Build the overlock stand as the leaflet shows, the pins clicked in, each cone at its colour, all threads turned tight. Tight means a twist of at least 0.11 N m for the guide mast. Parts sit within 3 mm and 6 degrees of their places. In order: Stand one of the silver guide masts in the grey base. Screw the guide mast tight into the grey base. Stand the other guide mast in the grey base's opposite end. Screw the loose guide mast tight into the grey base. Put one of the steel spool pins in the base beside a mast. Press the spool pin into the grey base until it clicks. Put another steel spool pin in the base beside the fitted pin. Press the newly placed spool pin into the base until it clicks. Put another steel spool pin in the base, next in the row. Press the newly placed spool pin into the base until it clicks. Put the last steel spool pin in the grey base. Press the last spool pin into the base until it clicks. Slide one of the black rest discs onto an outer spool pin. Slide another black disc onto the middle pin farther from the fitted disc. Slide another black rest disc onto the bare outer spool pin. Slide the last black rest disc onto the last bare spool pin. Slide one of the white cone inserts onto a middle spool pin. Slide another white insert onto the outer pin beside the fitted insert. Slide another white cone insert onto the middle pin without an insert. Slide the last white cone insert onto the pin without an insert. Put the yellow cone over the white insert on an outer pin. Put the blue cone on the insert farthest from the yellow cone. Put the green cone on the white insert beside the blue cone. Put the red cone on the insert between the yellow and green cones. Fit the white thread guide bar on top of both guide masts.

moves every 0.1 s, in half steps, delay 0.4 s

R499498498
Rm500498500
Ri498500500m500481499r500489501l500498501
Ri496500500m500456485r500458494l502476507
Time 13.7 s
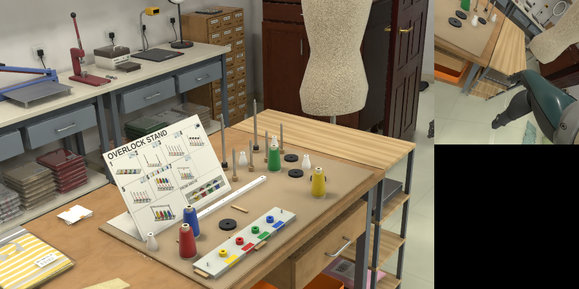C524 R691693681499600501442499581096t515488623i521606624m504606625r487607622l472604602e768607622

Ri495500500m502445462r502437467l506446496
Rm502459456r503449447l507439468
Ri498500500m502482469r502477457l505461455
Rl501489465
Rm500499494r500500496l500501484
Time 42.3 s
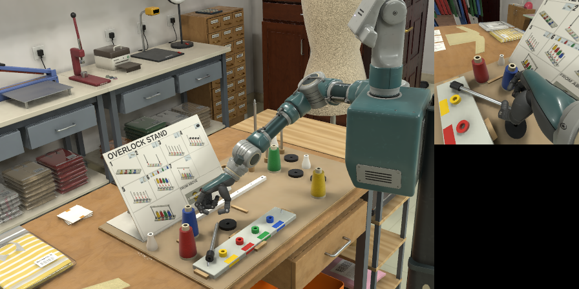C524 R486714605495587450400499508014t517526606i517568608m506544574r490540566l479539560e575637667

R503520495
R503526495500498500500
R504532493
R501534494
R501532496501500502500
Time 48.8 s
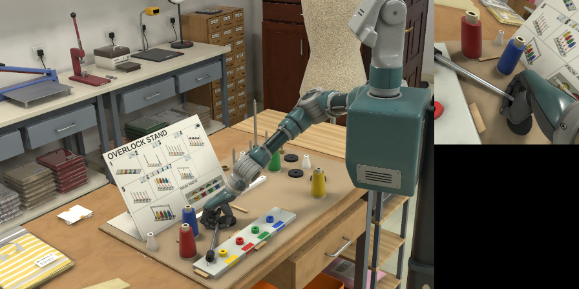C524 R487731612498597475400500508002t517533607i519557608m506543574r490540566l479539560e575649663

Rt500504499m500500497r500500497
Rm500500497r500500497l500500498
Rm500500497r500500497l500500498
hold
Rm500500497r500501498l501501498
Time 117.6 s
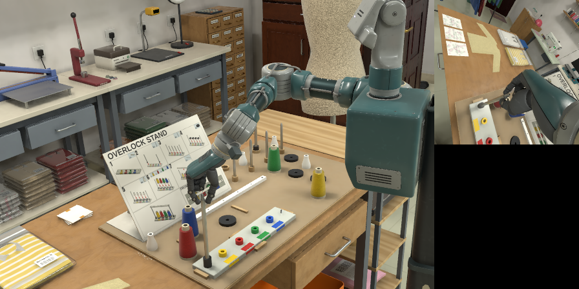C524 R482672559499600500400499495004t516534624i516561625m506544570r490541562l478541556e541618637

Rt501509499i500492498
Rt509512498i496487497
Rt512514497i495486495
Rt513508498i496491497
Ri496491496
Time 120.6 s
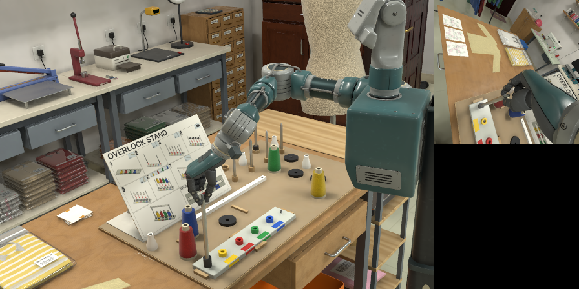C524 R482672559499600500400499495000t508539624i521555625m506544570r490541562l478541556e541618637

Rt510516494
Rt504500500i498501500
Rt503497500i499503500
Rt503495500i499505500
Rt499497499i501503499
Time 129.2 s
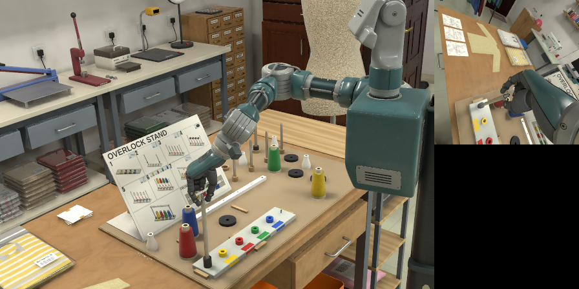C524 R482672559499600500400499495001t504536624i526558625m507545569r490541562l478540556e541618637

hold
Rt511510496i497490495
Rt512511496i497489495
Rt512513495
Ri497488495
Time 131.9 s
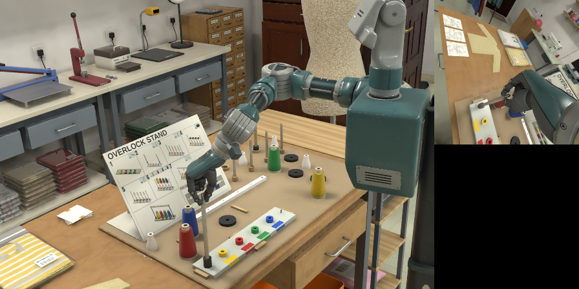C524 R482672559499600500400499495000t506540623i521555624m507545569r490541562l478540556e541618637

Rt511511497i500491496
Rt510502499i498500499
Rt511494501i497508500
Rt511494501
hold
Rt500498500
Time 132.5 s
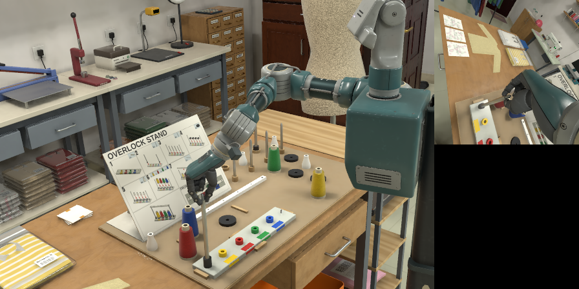C524 R482673559499600500400499494000t505539623i518554624m507545569r490541562l478540556e541618637

hold
Rt501500500
Rt500500501i500500501m500500502r500500501
Rt500499501m499499504r500500502l501499503
Rt499499501
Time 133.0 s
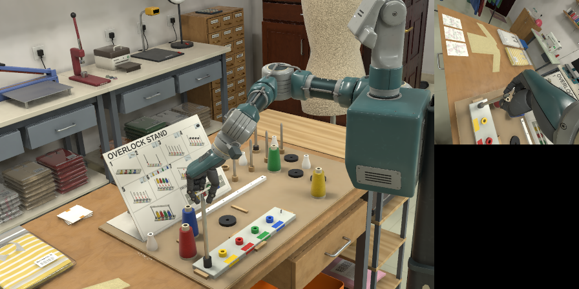C524 R482672559499600500400499495006t516532623i516562624m507545569r490541562l478540556e541618637

Rt499494500i499505500m500499503r500500502l501499503
Rt499489500i499511500m500500502r500500502
Rl500500501
Ri500506500r500499501
hold
hold
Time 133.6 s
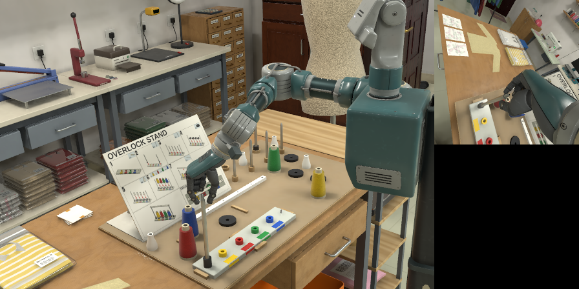C524 R482672559499600500400499495010t515529624i515565625m506543574r490541565l479539559e541618637

R500500498500502500500
R501498496500508500500
R501498496498514500500
R500500498492514500500
R502504500482512500500
R503506505471508501500e522526536
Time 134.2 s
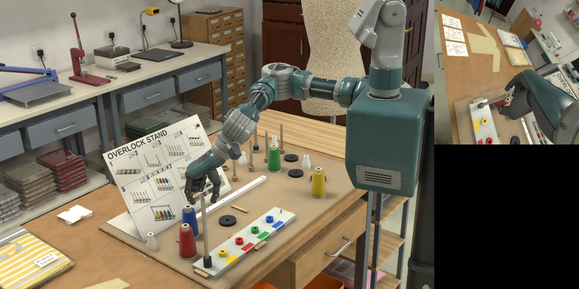C524 R482672559499600500400499496023t515520624i515573625m506544574r490540566l479539560e541618637

R501508506465504502500
R500512508464502504500
R501522504462502503500
R501540502462502503500
R501562502469502503500
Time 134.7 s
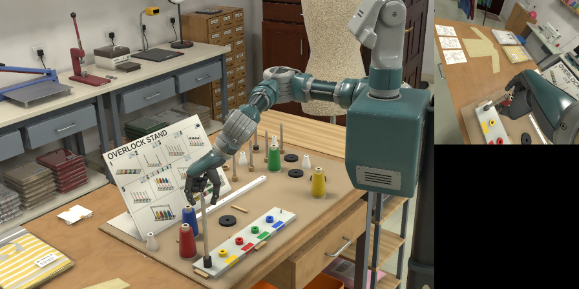C524 R482673559498599484400499506023t515520624i515573625m506544574r490540566l479539560e542622640

R502586500481502502500
R502602499494504501500e518566494
R503608497500504500500e513562487
R503606497502504500500e512562482
R503606497e515564481
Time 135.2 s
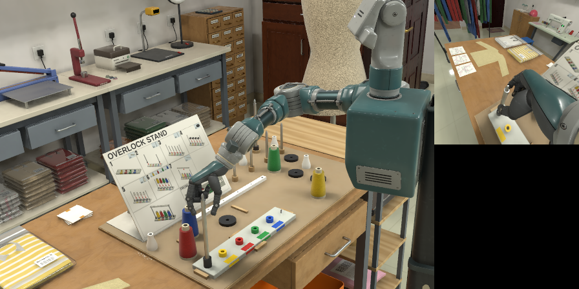C524 R481681560495590456400499508023t515520624i515573625m506544574r490540566l479539560e552638650

R500596498500504500500e515556481
R500576498e512544482
R503552497e509530488
R503524497
R500506498
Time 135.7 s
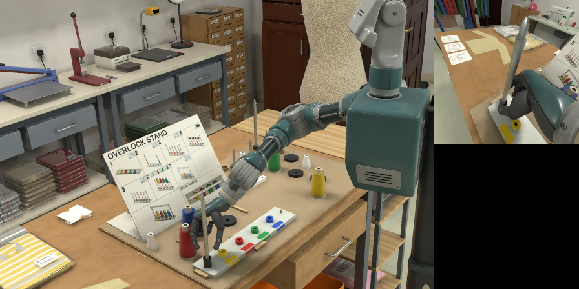C524 R482712560494588454401499511023t515520624i515573625m506544574r490540566l479539560e556656647

hold
hold
R500498498t500501500
R498496500t501510499i501492499m500500499r500500499l500500499
Rt500503500i500498500m500499500r500501500l501500500
Rt500504500i500496500m500500501
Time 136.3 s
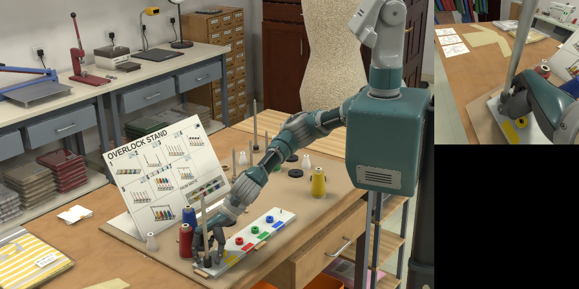C524 R482721560494588454401499512023t515520624i515573625m506544574r490540566l479539560e558663644

Rt500503500i499498500m500500501
Ri500496500
Rt500504500i500496500
Rt500499500r500499500
Ri500496500
Ri500496500
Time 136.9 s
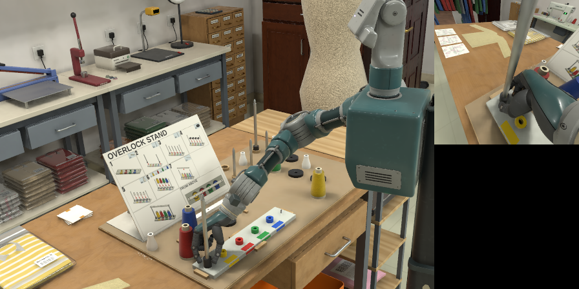C524 R481721560494588454401499512013t515527624i515568625m506543575r490541566l479539560e558662644

Ri500496500
Rt501518495i502484494m500500498r500500499l500500499
Rt504536485i506468484m500500497r500500497l500500497
Rt507547474i510457472m500500497
R503500497500506500500t506546475i509458473m500500497r500500497
R503500497500512500500i510458473m500500497r500500497l501500498
R503500497500516500500i510457472m500500497r500500497l501500498
R501500496502518500500m500500497r500500497l500500498
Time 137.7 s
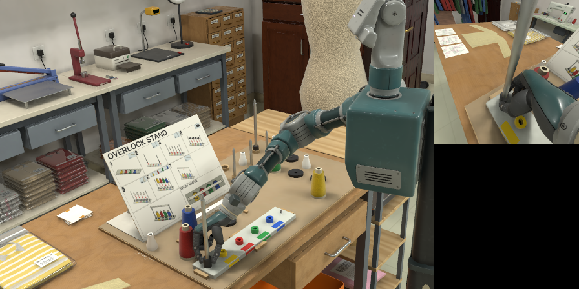C524 R481721560494588454401499512008t515529624i515562625m506543573r490540565l479539558e558662644

R501500496502518500500m500500497r500500497l500500498
R500500498500518500500
R500500498500520500500m500500497r500501498l500501498
R500500498502520500500
R502500499502520500500
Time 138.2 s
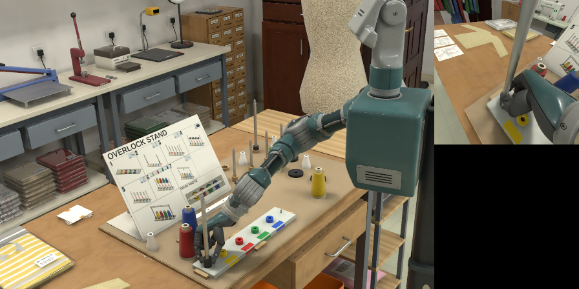C524 R481721560489588455403499523007t514531623i515563625m506544569r490540561l479539555e560666642

R502500499500520500500t512543476m500501498r499501499l500501499e499512487
R500502500500520502500
R502500500501518502500
R502500499502520500500i510455471r500501499l500501499
R500500498502520500500
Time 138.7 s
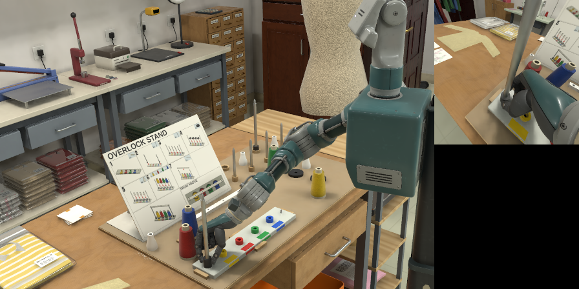C524 R482720560481588457408499539006t511533623i516563625m507544565r491540558l479540552e561671639

R502500500502520500500
R502500500502518500500t514541476r500502499
R502500500500516500500
R502500500500510500500
R500500500501508502500
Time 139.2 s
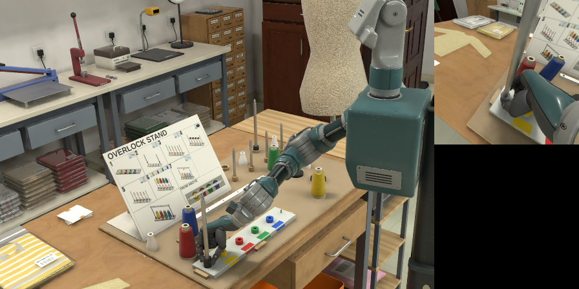C524 R482720559475588461415499553006t510533623i516564625m507545563r490541557l478542551e561675634

R500500500501508502500
R500500500502508500500t515541477
R500500500500508500500e495498495
R500500500500508500500
R500500500502506500500
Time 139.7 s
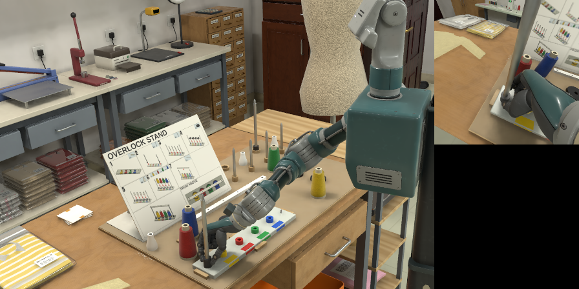C524 R482721559470588464423499564006t510534622i516564625m507545563r490543556l478542551e560677631

R500500500502506500500
R500500500500508500500
R500500498500500500500t515541476
hold
hold
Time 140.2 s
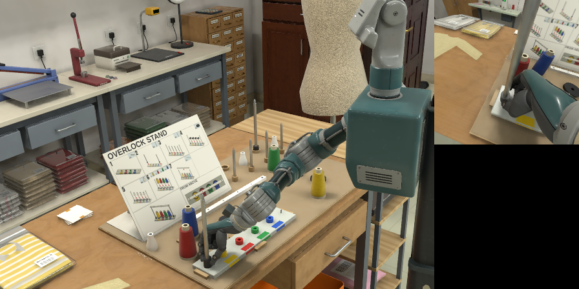C524 R482721559468588466427499568006t511533622i516564625m507545563r490543556l478542551e560678629

Rt516541476
hold
Rt513533484i506463481
Rt505512497i502486496
Rt499500500i500501500
Rt500499500i499502500
Rt500499500i499502500
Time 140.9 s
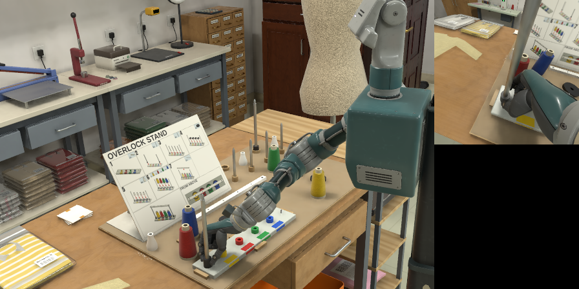C524 R482721560468588466427499568006t512533623i517564625m507545563r490543556l478542551e560678629

Rt501499500i500502500
Rt502494500i500505500m500500502r500499501l500499501
Rt503487501i499509500m500499506r500499502l500500503
Rt503488501i499507500m500498507r500498506l500499504
Rt502494501i499502500m500499507r500499504l501498506
R502498499m500500505r500498506
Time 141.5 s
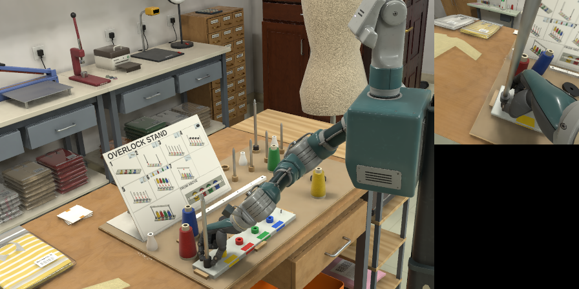C524 R482721560467588467427499569011t511530623i516568625m507545563r490543556l478542551e560678629

Rt501501500i500499500r500499505l500500502
R502496500t501501500m500501502l500500502
R507480506
R513462513t501502500i500497500r500500501l501499502
R520450527t500504500i500495500e506478536
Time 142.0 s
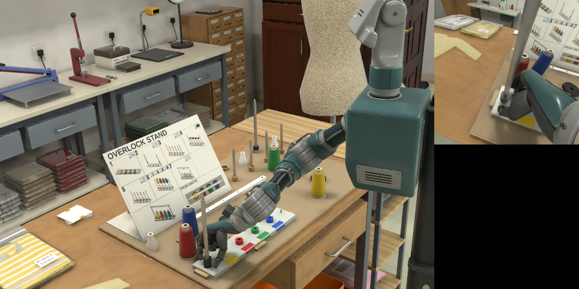C524 R482720559467588467427499569025t514519624i515574625m507543573r490540563l478540557e560678629

R524444545t500504500i500495500e513472550
R526446566t500504500i500496500e526470566
R525450584t500504500e540466575
R525456594t500504500i500494499e549462579
R524458598502500499500t501518495i502480494m500500498r500500498l500500498
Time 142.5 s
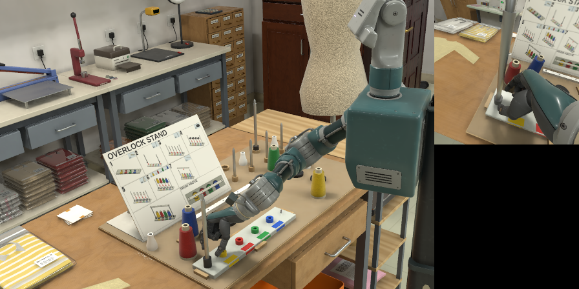C524 R485712564467588467427499569021t515522624i515571626m507544574r490540566l479539560e561676633

R522462598503502497500t500502500i500497500m499500500r499500500l501500500
R520464597505504495500t500497501i499506501m500500501r500500501l500500501e555456562
R520466597505504495500r500500501l500500501e558452559
R520464597505504495500e559450553
R522466600505506495500e563452548
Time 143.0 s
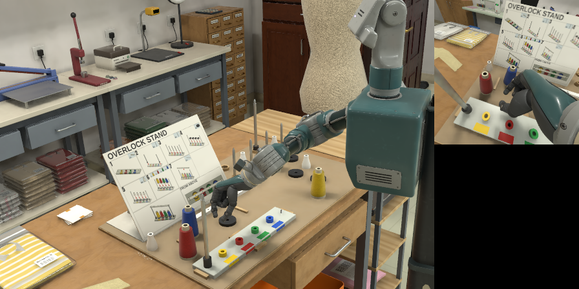C524 R491701585467589467427499569008t515530623i516561624m507544574r490540566l479539559e571667652

R522466600505506495500e564452542
R522468600506506493500
R518466599506506493500
R518468599508506494500
R520468599508506494500
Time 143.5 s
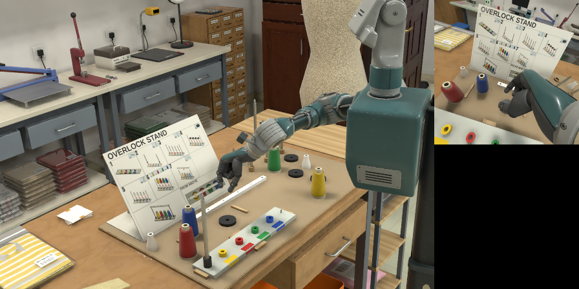C524 R497691615470591473430499572013t515527624i515567625m507544574r490540566l479539560e587654667

R522468600506506493500
R520468599506508493500e546460513
R518468599508508494500
R518468599508506492500
R520468599506506491500
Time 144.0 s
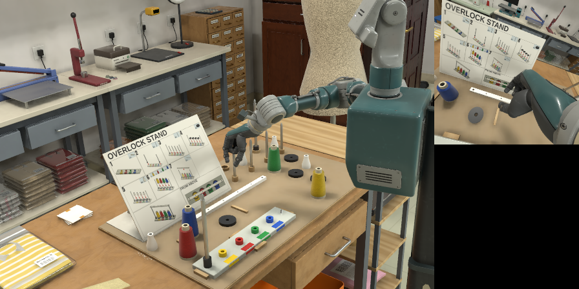C524 R503682643475595480434499575014t515527624i515567625m507544574r490540566l479539560e603644674

R520468599506508493500
R520470599506508493500
R520470599508506492500
R520470599508506492500
R519470601506508493500e508482502
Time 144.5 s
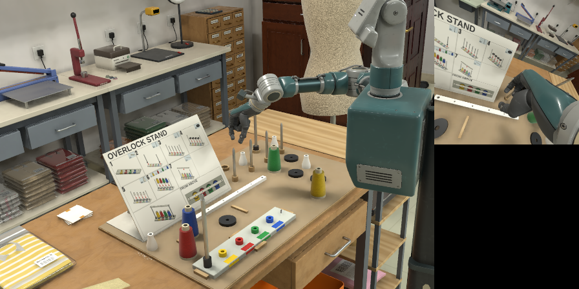C524 R508674670481597486439499579014t515527624i515567625m507544574r490540566l479539560e613635677

R519470601506508493500
R521472602506506493500
R522474600506506493500
R522476600508506494500
R522476600508506494500
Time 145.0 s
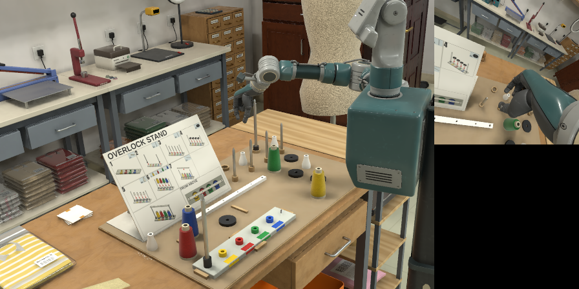C524 R514667698487599492444499583014t515527624i515567625m507544574r490540566l479539560e617631677

R522480600506506493500
R524484600506506493500e461488501
R526490601505506495500e461484499
R528500597505506495500e453492497
R530512589505504495500e452496495
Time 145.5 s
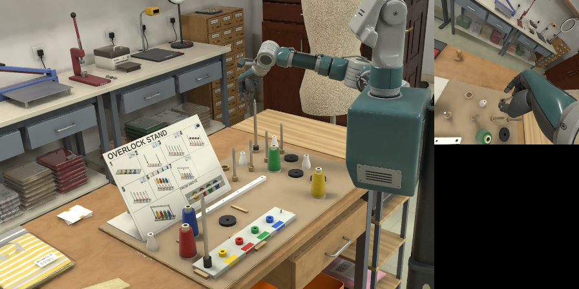C524 R520661726493600497449499586014t515527624i515567625m507544574r490540566l479539560e613629677

R526524566e460504495
R519526540504502499500e474506498
R511518515
R504504501502502499500
hold
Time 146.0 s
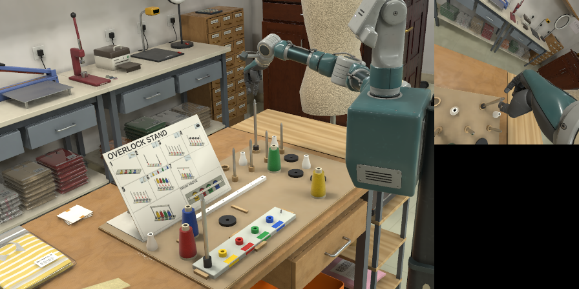C524 R527661753498600500452499588014t515527624i515567625m507544574r490540566l479539560e603626677

hold
hold
hold
R501496494
hold
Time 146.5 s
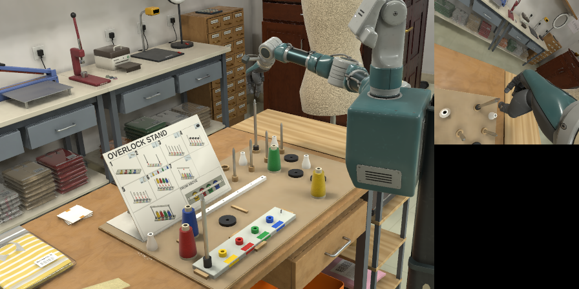C524 R528665756499600501453499588014t515527624i515567625m507544574r490540566l479539560e600627676

R503496495
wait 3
R501510496
R499524496500500502500
R501540496
R501548494
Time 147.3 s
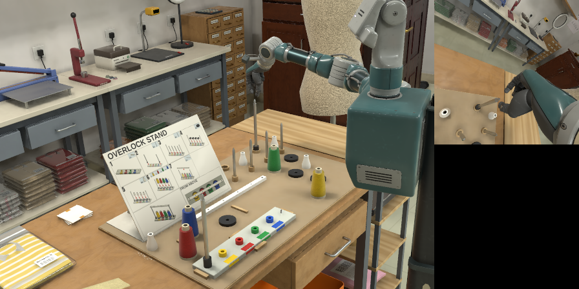C524 R529664756499600501453499588014t515527624i515567625m507544574r490540566l479539560e600627676

R503544495
R501532496
R501516496
hold
hold
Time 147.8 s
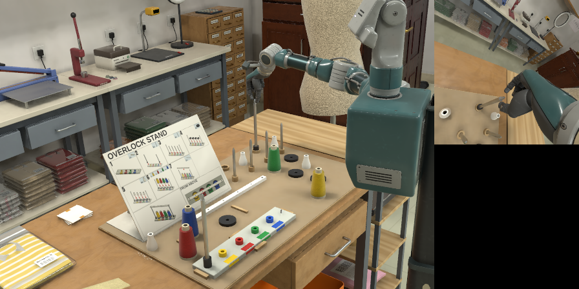C524 R528672756499600501453499589014t515527624i515567625m507544574r490540566l479539560e601630676

R503496495t500504500i500498500
Rt500506500i500496500
hold
Rt500505500i501496500
Rt500504500i501496500
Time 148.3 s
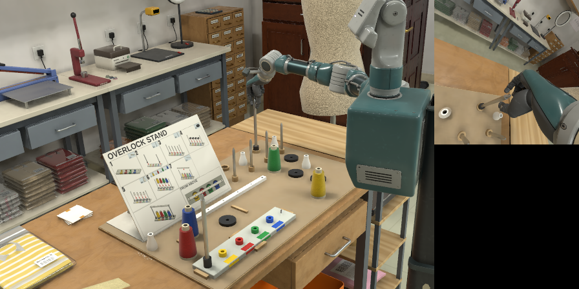C524 R528677756498600501453499588014t515527624i515567625m507544574r490540566l479539560e601632676

Rt500504500
Rt500505500i500496500
Rt500505500i500496500
Rt500503499i500498499
Rt500508497i501492497m500500498r500500498l500500498
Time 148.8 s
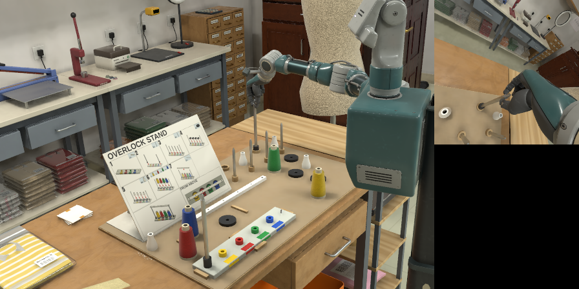C524 R528677756498600501453499588003t515534625i516561625m507544574r490540566l479539560e601632676

Rt501514494i502486494m500500497r500500497l501500497
Rt501515494i502486495m500500497r500500497
Ri503485495m500500497r500500497l501501497
Rm500500497r500500497
Rm500500497r500500497l500500498
Rm500500497r500500497l500500498
hold
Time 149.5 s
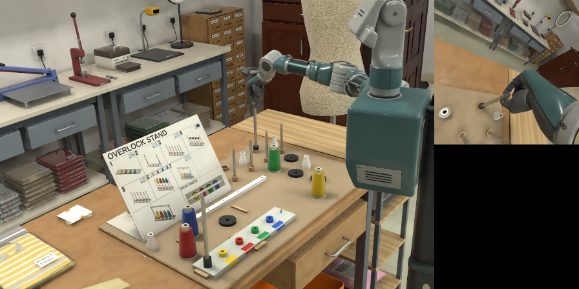C524 R528677756498600501453499588000t515537624i516559625m507544572r490540563l479539557e601632676

R501494496t502515495i501486495m500500497r500501497l500501498
R501482496
R501466494500498500500t502510497i500491497m500500497l500501498
R501446486500494500500t502508498i501493498m500500497r500501499
R500428475500488500500t502509497i501492497l500501499
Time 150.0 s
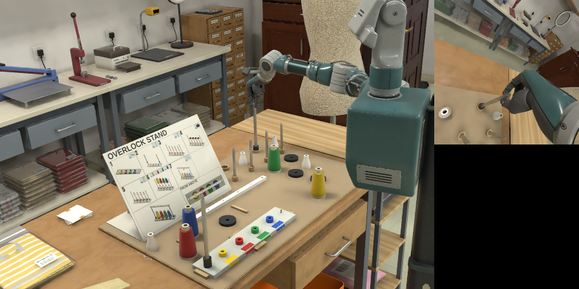C524 R528677756498600501453499588000t515537624i517558625m507544567r490540559l479540554e601632676

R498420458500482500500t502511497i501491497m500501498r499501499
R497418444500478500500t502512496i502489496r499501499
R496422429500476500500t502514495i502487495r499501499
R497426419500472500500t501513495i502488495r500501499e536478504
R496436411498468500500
